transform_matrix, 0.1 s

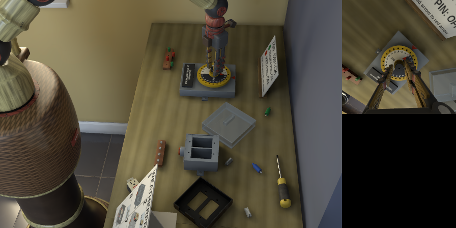R 635 419 954, 0 1 -100, 72 -69 0, 36. Base. Camera 699 -813 2055, -13 66 -74, 99 14 -5
matrix: 0.694 0.720 -0.001 0.635 0.720 -0.694 0.005 0.419 0.003 -0.004 -1.000 0.954; gripper: 0.036
base: 0.000 0.000 0.000

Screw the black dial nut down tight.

matrix: 0.615 0.789 -0.002 0.635 0.789 -0.615 0.004 0.419 0.002 -0.004 -1.000 0.954
